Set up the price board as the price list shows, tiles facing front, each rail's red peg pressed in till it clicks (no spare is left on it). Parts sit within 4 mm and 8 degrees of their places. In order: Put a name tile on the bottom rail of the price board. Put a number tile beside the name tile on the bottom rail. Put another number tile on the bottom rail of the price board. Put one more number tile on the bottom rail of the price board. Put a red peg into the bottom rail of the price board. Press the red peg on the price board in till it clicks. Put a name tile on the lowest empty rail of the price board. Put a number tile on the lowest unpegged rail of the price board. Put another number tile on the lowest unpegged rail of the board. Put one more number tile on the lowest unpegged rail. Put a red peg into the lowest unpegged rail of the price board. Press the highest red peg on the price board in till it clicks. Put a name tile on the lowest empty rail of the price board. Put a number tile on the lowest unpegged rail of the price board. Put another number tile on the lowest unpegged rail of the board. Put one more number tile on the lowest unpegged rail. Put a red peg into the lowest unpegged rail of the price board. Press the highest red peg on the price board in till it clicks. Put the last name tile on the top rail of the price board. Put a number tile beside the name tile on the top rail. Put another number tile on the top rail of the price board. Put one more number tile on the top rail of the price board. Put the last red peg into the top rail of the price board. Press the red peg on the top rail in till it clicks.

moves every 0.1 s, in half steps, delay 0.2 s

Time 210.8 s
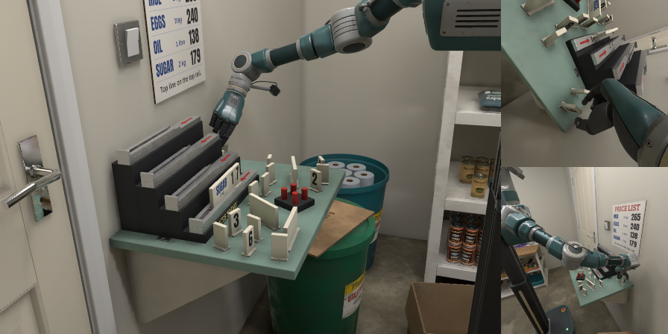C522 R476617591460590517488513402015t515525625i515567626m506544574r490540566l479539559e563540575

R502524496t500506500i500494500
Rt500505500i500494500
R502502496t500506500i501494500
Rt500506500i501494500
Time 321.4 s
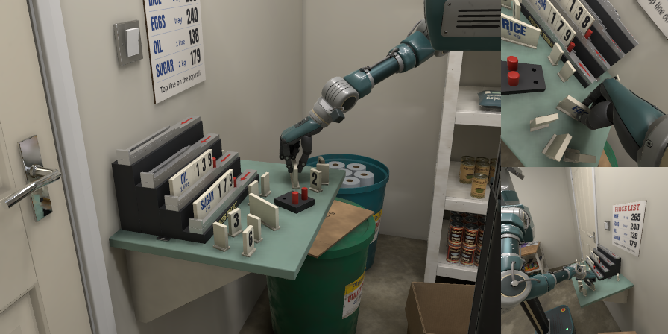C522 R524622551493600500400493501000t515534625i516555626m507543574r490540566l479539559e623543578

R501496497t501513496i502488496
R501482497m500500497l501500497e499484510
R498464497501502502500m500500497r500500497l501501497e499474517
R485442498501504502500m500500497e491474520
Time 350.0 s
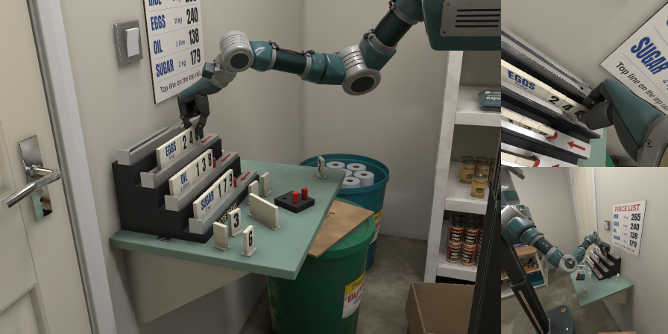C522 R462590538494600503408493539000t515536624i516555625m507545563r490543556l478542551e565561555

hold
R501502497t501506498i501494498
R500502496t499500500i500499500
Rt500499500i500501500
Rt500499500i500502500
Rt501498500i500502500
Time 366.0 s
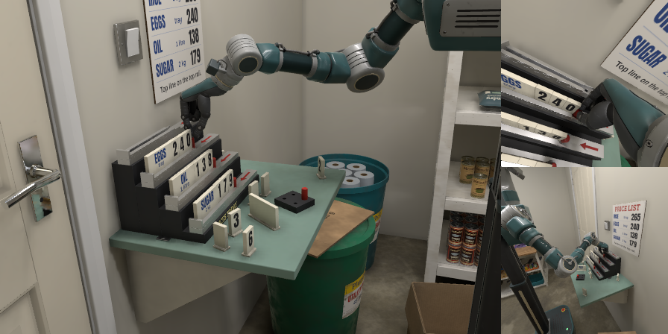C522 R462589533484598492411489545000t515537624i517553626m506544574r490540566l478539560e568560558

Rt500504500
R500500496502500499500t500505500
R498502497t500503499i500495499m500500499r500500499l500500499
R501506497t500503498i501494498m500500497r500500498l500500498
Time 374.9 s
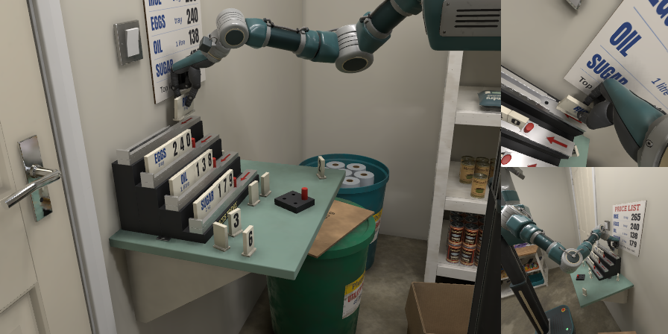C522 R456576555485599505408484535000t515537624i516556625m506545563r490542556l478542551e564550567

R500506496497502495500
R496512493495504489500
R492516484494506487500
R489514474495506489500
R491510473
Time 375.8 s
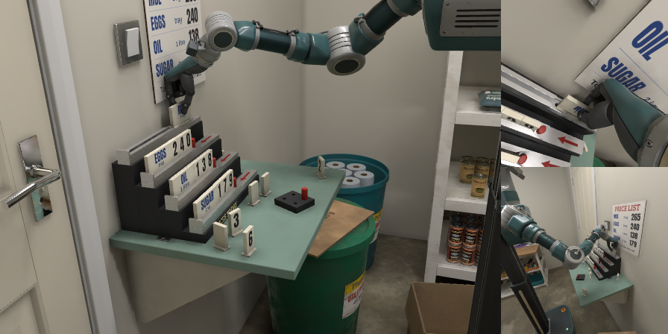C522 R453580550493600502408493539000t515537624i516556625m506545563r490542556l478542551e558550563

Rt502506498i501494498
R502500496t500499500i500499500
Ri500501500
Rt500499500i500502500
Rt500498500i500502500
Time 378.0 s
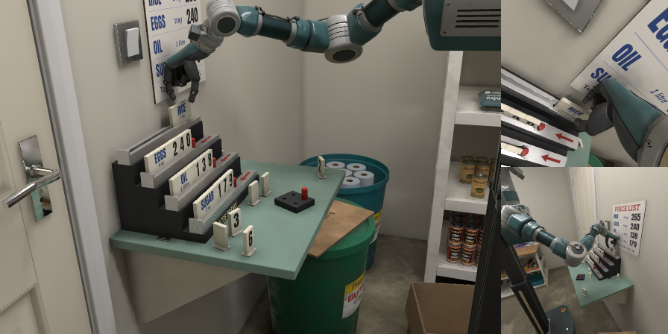C522 R455571549494600502408493539021t515522624i515573625m507544574r490540566l479539559e557541570

Re495444531
Ri500501500e494450525
Ri499500500
hold
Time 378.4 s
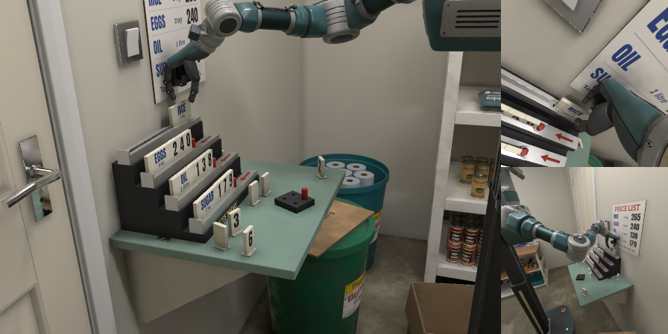C522 R455571549494600502408494539021t515522624i515572625m507544574r490540566l479539560e556531576

hold
R524496497500482500500
R549496496500460500500i500501500
R580498496500440500500i501499500
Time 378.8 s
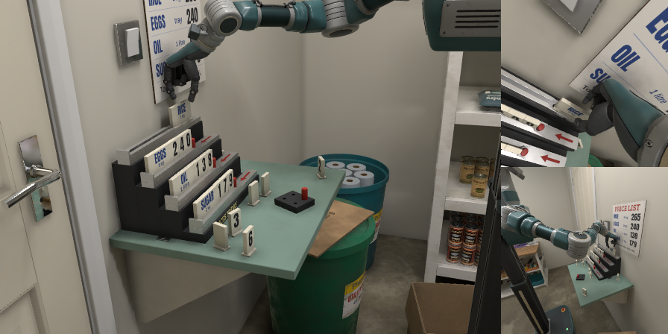C522 R456571549494600502406494535021t515522624i514572625m507544574r490540566l479539560e557529578

R595496494500426500500e595464557
R601496490500420500500
R600496488498418501500
R600496488497418499500
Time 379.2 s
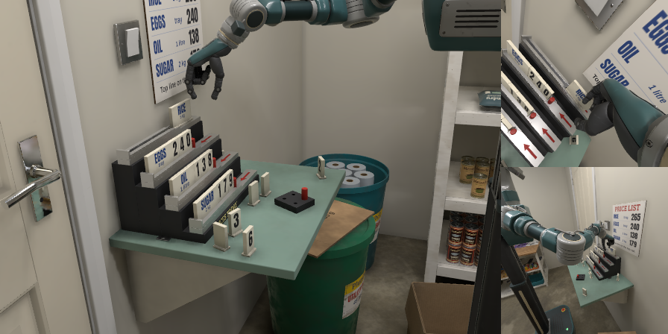C522 R474570548493600500401493488021t515522624i515572625m507544574r490540566l479539560e576523588

R600496491499418498500
R600496491499418498500
R600496491499416498500
R600498491497416499500
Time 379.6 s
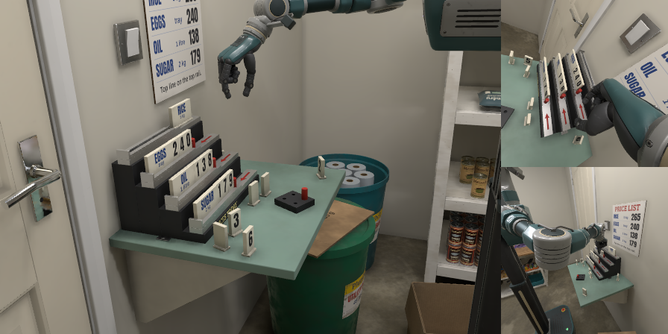C522 R494570547495600496423494436021t515522624i515572625m507544574r490540566l479539560e590517593

R595502491497416499500
R587508494499416498500
R576516498499416498500
R565528503499416498500
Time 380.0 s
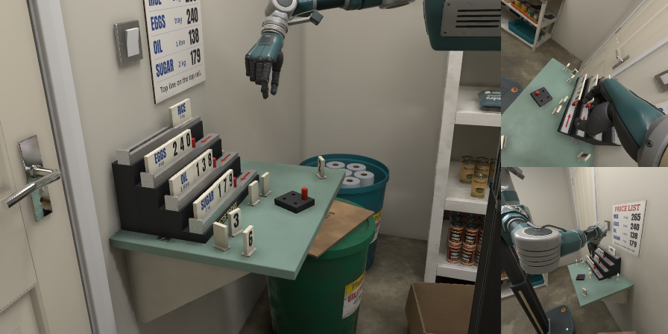C522 R514570546498600494471494404021t515522624i515572625m507544574r490540566l479539560e596515594

R556540508499418498500e473520493
R547550511501418497500e462522491
R541554513502416499500e455526488
R536558513502416499500e454528486
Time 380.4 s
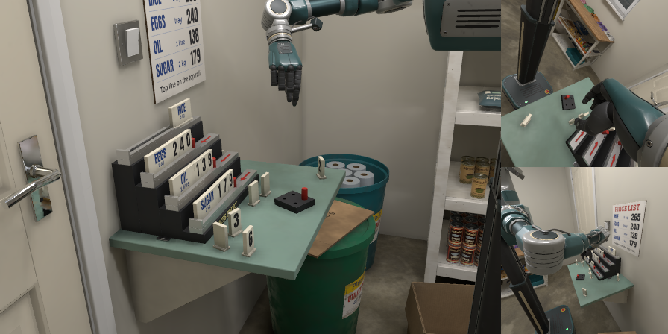C522 R525578548501600493528493404021t515522624i515572625m507544574r490540566l479539560e591519593

R537558515501418497500
R535556516501418497500
R537556515502418499500
R536558513502418499500
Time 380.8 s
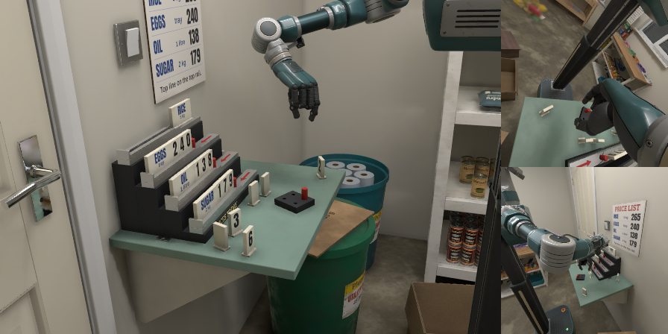C522 R532590551505600495576493436021t515522624i515572625m507544574r490540566l479539560e583525590

R536558513500418500500
R534560514500418500500e485514490
R534560514500424500500e482500494
R524554509503446501500e484498496
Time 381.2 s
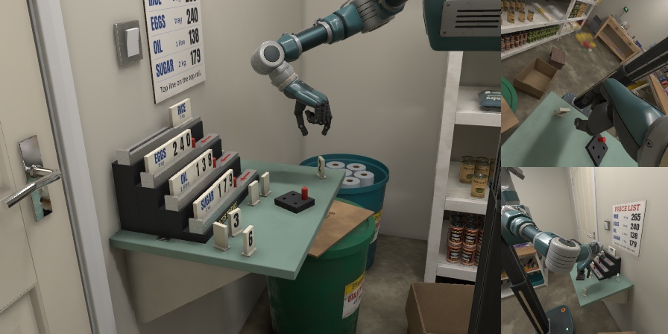C522 R540602555506600499599494488021t515522624i515572625m507544574r490540566l479539560e579529587

R514546503503472501500
R504528500500490500500
hold
hold
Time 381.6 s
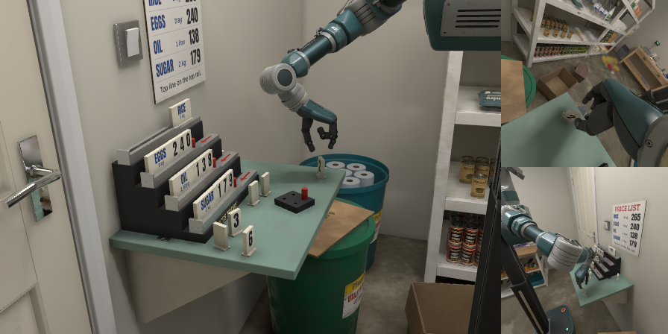C522 R543612557506600501599493515021t515522624i515572625m507544574r490540566l479539560e576530586

hold
hold
R501512497501496502500t500505500i500495500
R501528497501494502500
R502542496500494500500
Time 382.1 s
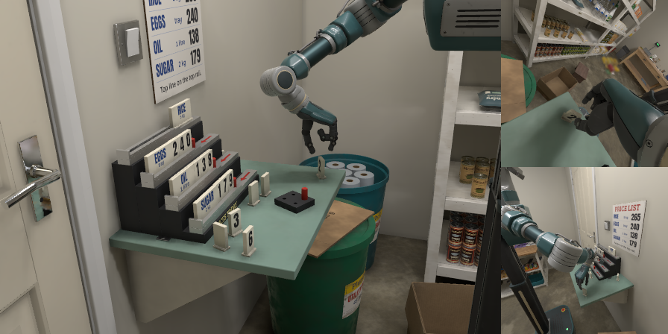C522 R543612557506600501599494515020t515523624i515571625m507544574r490540566l479539560e576530586

R502546496500496500500t500504500i500495500
R502538496t500504500i500495500
R501526497t500504500i500495500
Rt500504500i500495500
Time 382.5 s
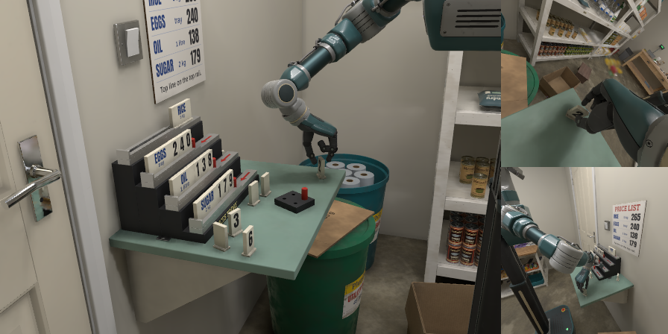C522 R543621556506600501598494518011t515529624i515564625m507544574r490540566l479539560e575534583

Rt500504500i501495500
Rt500504500i501495500
Rt500504500i501495500
R502500499t500504500i500495500
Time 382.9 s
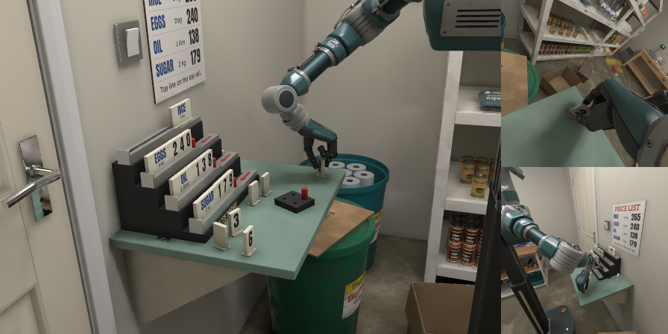C522 R543623556506600501598494518003t515533624i516559626m507544574r490540566l479539560e574535583

Rt499504500i500495500
Rt500502499i500497499
Rt500507498i501493497m500500499r500500498l500501499
Rt501511496i502489495m500500497r500500497l501500497
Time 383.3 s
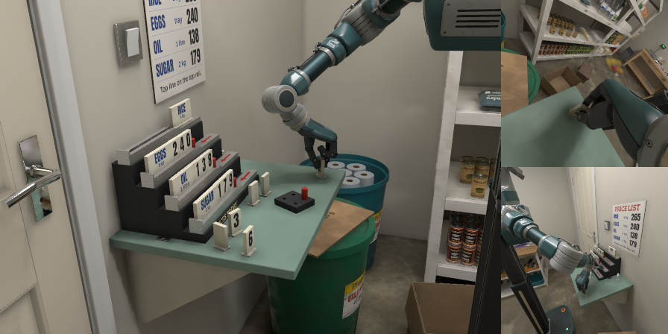C522 R543623556506600501598494518000t515535625i516556626m507544574r490540566l479539560e575535583

R501496497
R501480497t502512496i502489496m500500497r500500497l501501497
R498460497500504500500m500500497r500500497l501501497
R486444499500520500500m500500497
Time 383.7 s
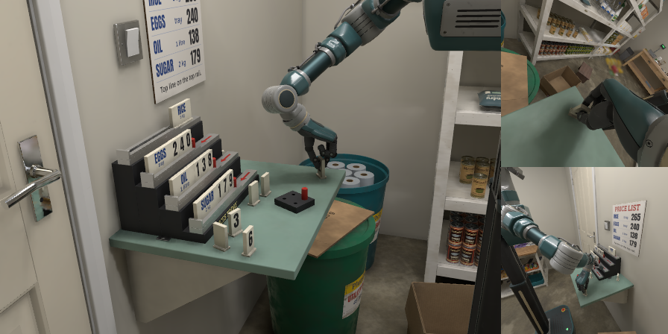C522 R543621556506600501598494518000t515536624i516555625m507544571r490540563l479539557e575534583

R469436503502540499500m500500497r500500497l500500498
R452446506501560497500
R442460505499574498500i502488496m500500497r500501497l500500498
R439468504499580498500e487492498
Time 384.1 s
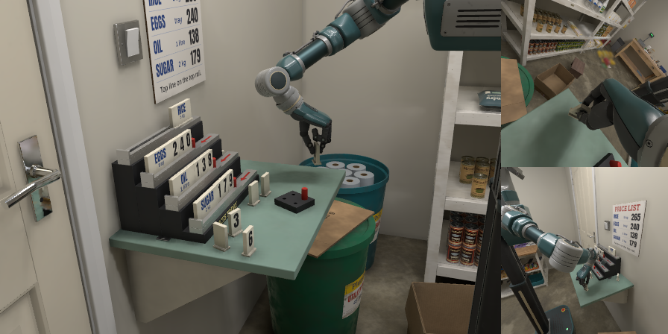C522 R537610557507600500600493493000t515536624i516555625m507544567r491540559l479540554e575531585

R440468506499580498500e488490500
R440468506499578498500m500500497r499501499l500501499
R440470506500580500500
R440470506500580500500
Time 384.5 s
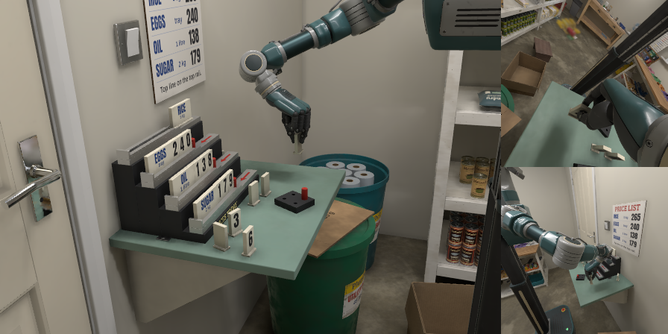C522 R524604559507600495580491441000t515536624i517555626m507544565r490541557l479540552e573529585

R441470508498580501500m500501499r500501499l500501499
R443468507498578501500
R443468507498578501500e516490511
R442468505498578501500e522486513
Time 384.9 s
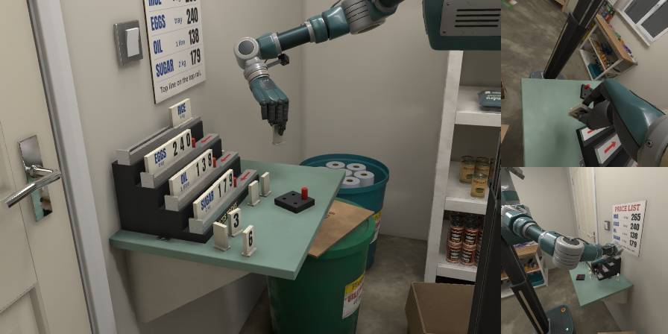C522 R512597560503600491536490407000t515536624i517555626m507545562r490542556l478542551e575529586

R440468506498580501500
R441470503498580501500
R441470503498580501500
R443470502498580501500
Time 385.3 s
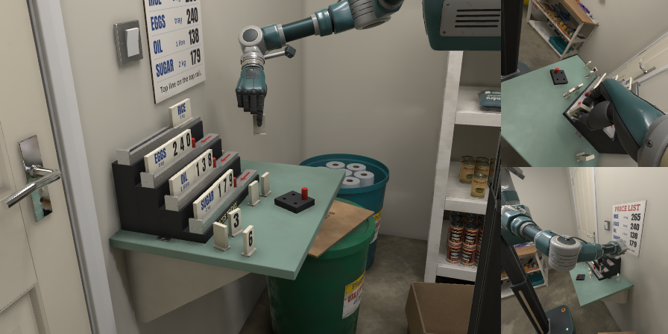C522 R499591562498599489480489403000t515536624i517555626m507545562r490542556l478542551e580526588

R444468504499580503500
R443470502501578502500e519476512
R441468503501578502500
R445472503501574502500
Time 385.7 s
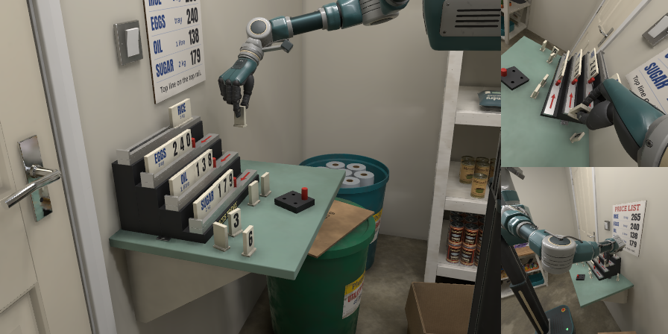C522 R487585563492599490431488428000t515536624i517555626m507545562r490542556l478542551e585523590

R451474500502568503500
R454476498502564503500e487496498
R451474497499564503500e481524488
R450472498499568503500e471542480
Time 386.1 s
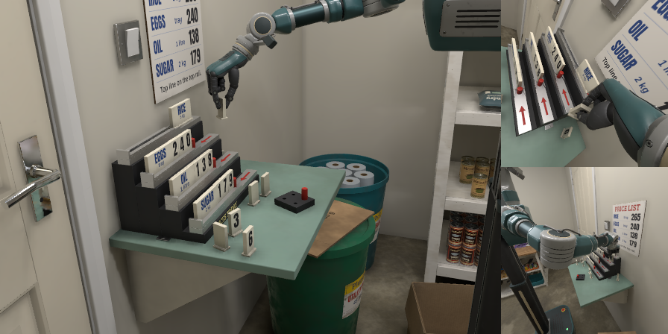C522 R476580565488599496406487470000t515536624i517555626m507545562r490542556l478542551e583520591

R445472503501574502500e456544473
R444474504502574503500
R456492501501560502500
R474508499501540502500
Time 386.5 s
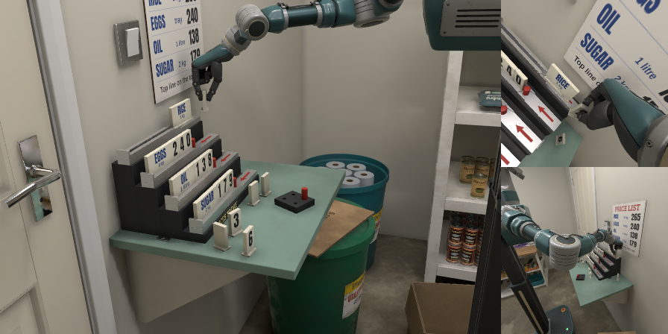C522 R464574566485599502403485518000t515536624i517555626m507545562r490542556l478542551e575528586

R490512499
hold
R503500498502500499500
hold
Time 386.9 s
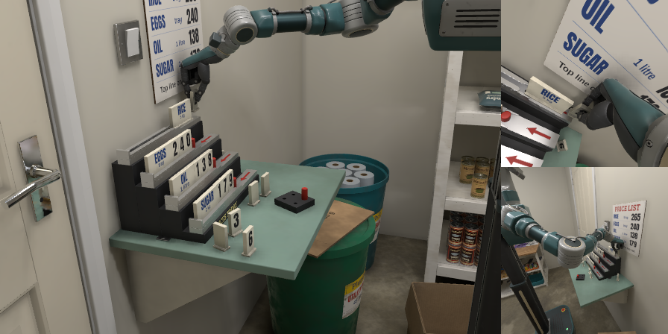C522 R460576566485599504408484535000t515536624i517555626m507545562r490542556l478542551e570531583

hold
hold
R500506496498504497500
R496514493494506494500
R489516481493506492500
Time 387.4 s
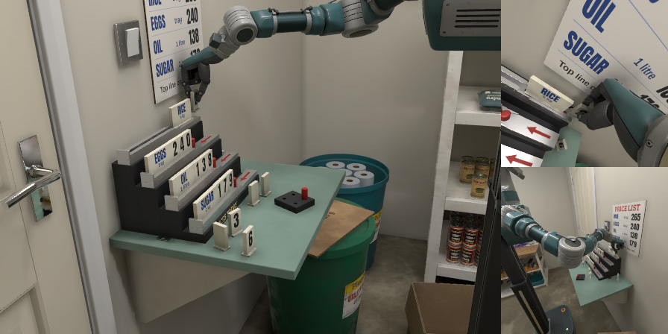C522 R460576566486599505407485535000t515536624i517555626m507545562r490542556l478542551e569531583

R485512467494504494500t503511497r500501500
R483506457
R484502451
R484500451500500500500
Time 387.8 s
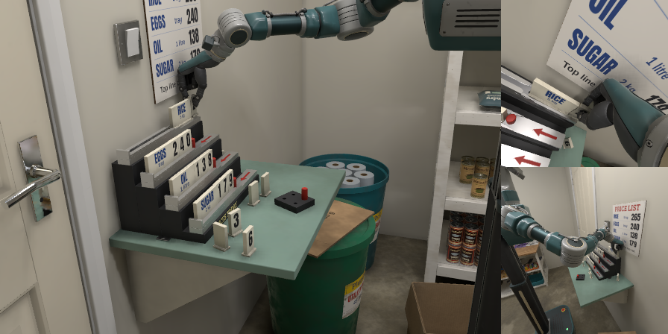C522 R458579562490600501408491539000t515536624i517555626m507545562r490542556l478542551e564533579

R484500451e472504482
R484498451
R483498449
R483498449
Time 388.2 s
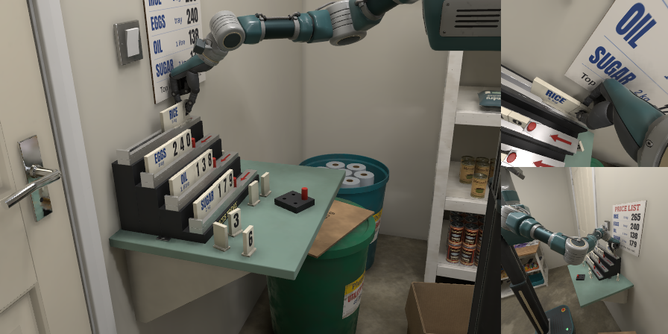C522 R454579553491600500408491539000t516536624i517555626m507545562r490543556l478542551e558535575

R485500453502500499500
R490500464504500500500
R494502478506500499500
R498502489
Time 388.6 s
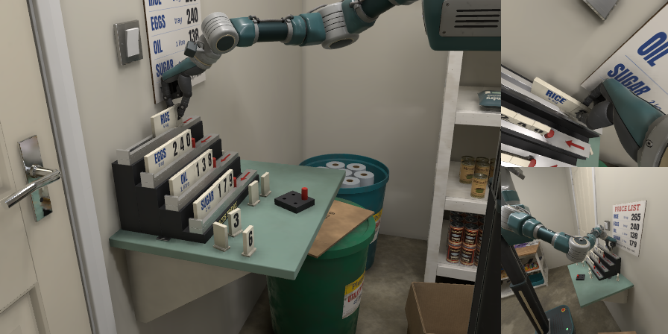C522 R451579543491600501408491539000t516536624i517555626m507545562r490543556l478542551e553536570

hold
hold
Rt501508498i501491497
R501500495t500503499i500497499
Rt500499500i500501500
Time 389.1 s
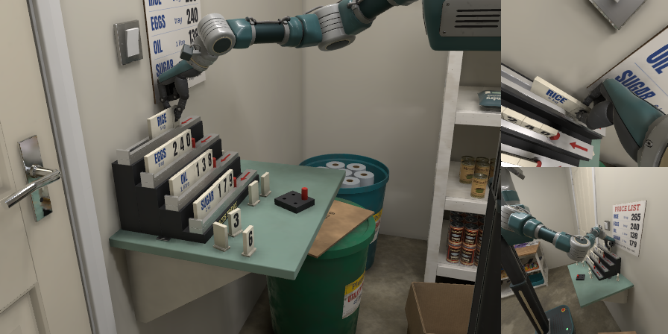C522 R450580542491600503408491539000t516536624i517555626m507545562r490543556l478542551e552536569

Rt500498500i500501500
Rt501498500i500502500
Rt501498500i500502500
R502496496t500495500i499507500m500500502r500499501l500499501
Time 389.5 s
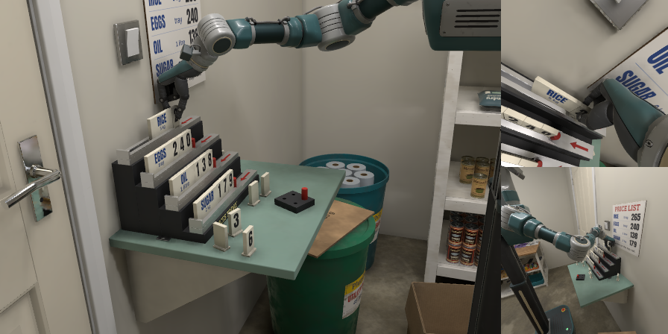C522 R450580541492600503408491539002t515534624i516557626m507545562r490543556l478542551e552537569

R505490497t500490500i499512500r500498504l500500503
R506476499t499489500i499512500m500499507r500499503l500499503
R514462503t499493500m500497506r500499507l501498506
R535450523497506502500i500506500m499499507r500499505
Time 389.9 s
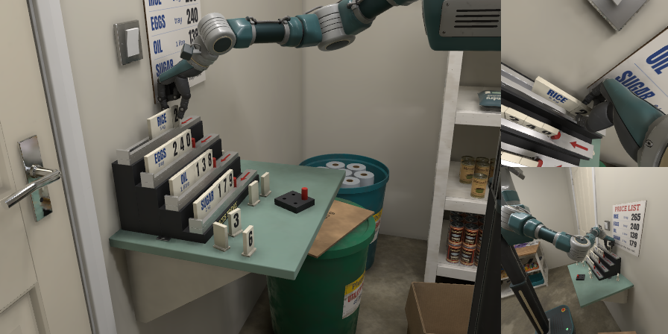C522 R451578541492600503408491539015t516526625i516566626m507545565r490541559l478541553e552536570

R561452547492512502500t500499500m499501504r500499505l500500503e554478551
R583468567489522505500i500501500m500501503l500500502e578482558
R588492575487530506500m500500502r500500502e588490552
R573532577487544506500m500500502e577508530
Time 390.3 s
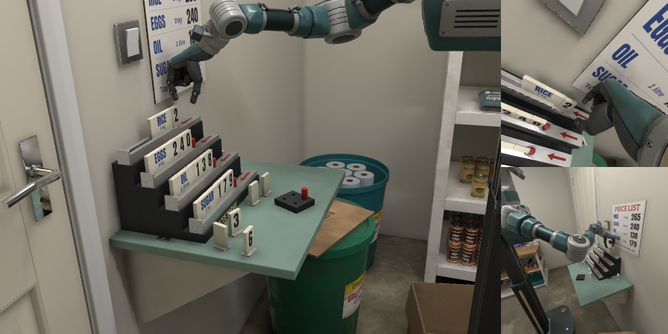C522 R461569550489599499412491547021t515522624i516572626m506544572r490540565l478540558e562532579

R550566575487556506500l500500501e553524510
R527592570490564506500m500500501e527538491
R514600566494564506500
R510602559497558507500
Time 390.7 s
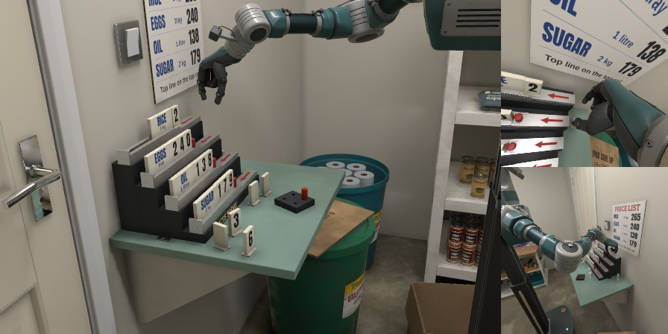C522 R473581566484599495435493576021t515522624i515572626m506544574r490540566l478539559e574536582

R510600550497552507500
R507590531499534505500
R503578512499516503500
R503562501e492518484
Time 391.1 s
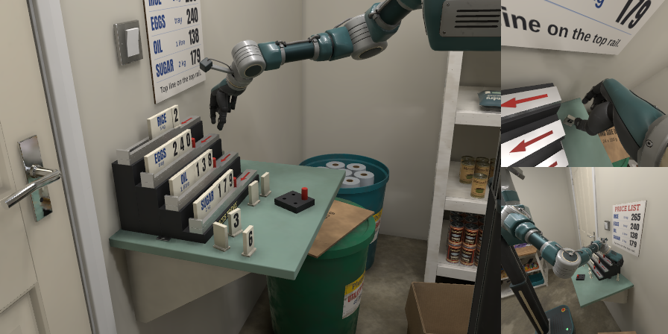C522 R474601577479598499466494594021t515522624i515572626m506544574r490540566l478539559e573546576

R502546499502502499500e493510488
R502524499
R501508497500500500500
hold
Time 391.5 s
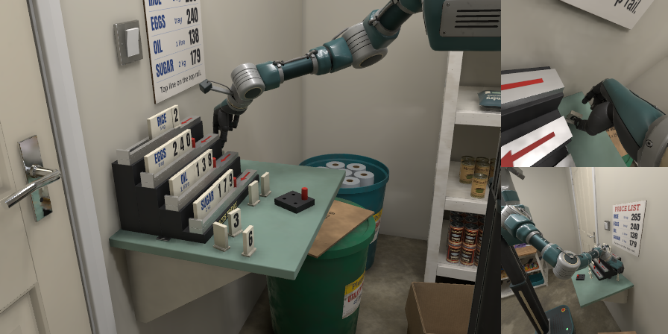C522 R474611577479598500468494595021t515522624i515572626m506544574r490540566l478539559e572549573

hold
R502498496
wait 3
R499512498500496500500t500505500i500493500
R499526498501490502500
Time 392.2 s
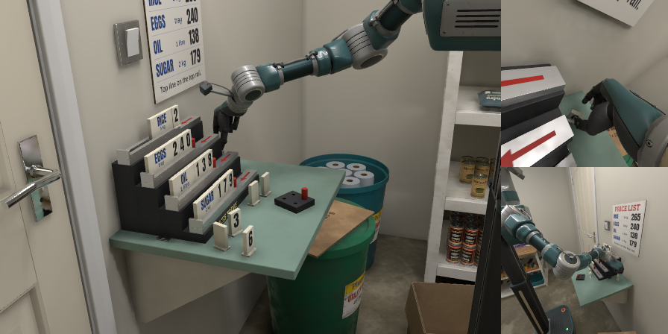C522 R474612577479598499468494595021t515522624i515572626m506544574r490540566l478539559e572549573

R499540498501490502500t500505500i500493500
R502544499501492502500t500505500i500493500
R501536497t500504500i500493500
R502524499500498500500t500504500i500493500
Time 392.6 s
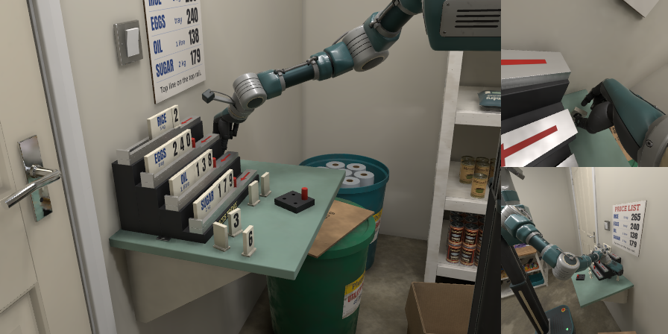C522 R473619577478598498462493592011t515528624i516564626m506544574r490540566l478539559e573551571

R501512497t500504500i501492500
Rt500505500i501493500
Rt500505500i501493499
Rt500505500
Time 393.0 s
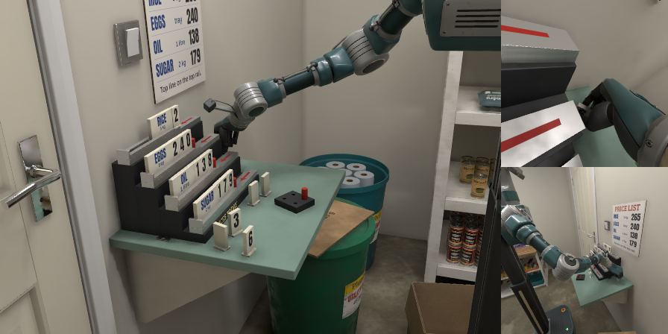C522 R473623577478598498462494592002t515533625i516556627m506544574r490540566l478539559e573552570

R502498499t500504499i501493498
Rt501508497i502489496m500500498r500500498l501500498
Rt501512496i502485495m500500497r500500497
Rt501512496i502487495m500500497l501500497
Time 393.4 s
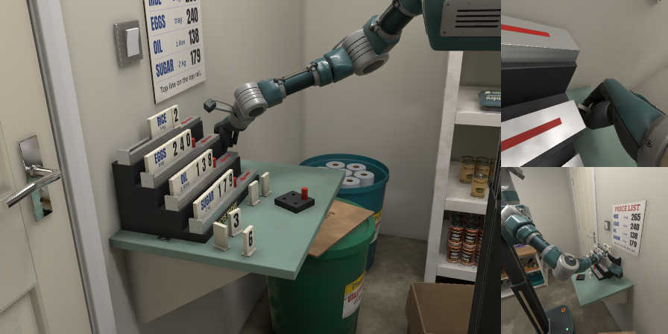C522 R473623577478598498462494592000t515534625i516553626m506544574r490540566l478539559e573552570

Rt501513496m500500497r500500497
R501494497t501512496i502489496m500500497r500500497l500500498
R501480497i502492497m500500497l500500498
R501460497m500500497r500500497l500500498
